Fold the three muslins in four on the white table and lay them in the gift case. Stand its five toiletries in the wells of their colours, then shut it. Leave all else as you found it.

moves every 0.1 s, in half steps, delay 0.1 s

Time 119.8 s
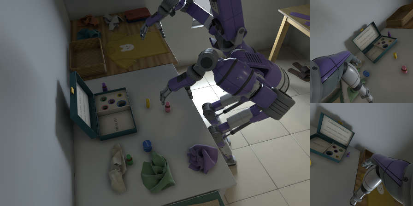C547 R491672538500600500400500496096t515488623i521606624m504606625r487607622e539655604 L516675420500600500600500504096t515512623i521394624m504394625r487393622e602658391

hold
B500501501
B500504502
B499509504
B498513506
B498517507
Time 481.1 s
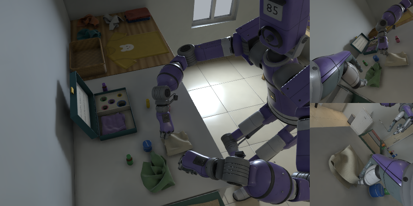C547 R502736413481598491533497406000t511538625i518548624m506544566r490542558e536681503 L522696350479597515579526445014t515473624i515433625m506456574r490460566e616687326

Rt504485499i497523502m500500506r500499506
Rt503484500i498521500m500500506r500499505
Rt501490500m500500503
Ri500504499m500500502
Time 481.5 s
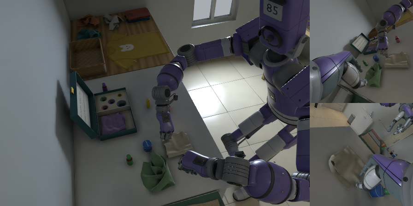C547 R502736413481598491533497406016t515525624i515568626m506544573r490540565e536681503 L522696350479597515579526445014t515473624i515433625m506456574r490460566e616687326

hold
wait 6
R499498502
hold
R500498500
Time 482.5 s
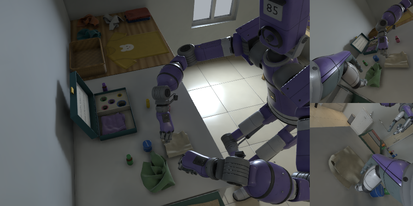C547 R502735413481598491533497406021t515521624i515572625m506544574r490540566e536681503 L522696350479597515579526445014t515473624i515433625m506456574r490460566e616687326

R502496501
R501494503
R501490503
R501484503
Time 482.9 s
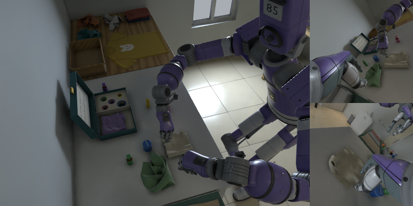C547 R502735413481598491533497406021t515521624i515572625m506544574r490540566e536681504 L522696350479597515579526445014t515473624i515433625m506456574r490460566e616687326

R502480501502500501500
R507480497503502502500
R516480489506506506500
R524478477507508507500e489474491
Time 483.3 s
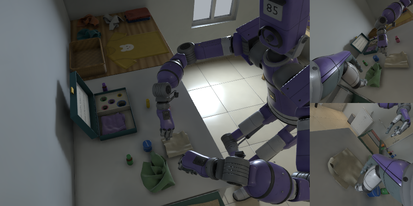C547 R503731413480598492532499405021t515521624i515572625m506544574r490540566e535679504 L522696350479597515579526445014t515473624i515433625m506456574r490460566e616687326

R533478467509506508500
R536480463507506507500
R525488476504504505500
hold
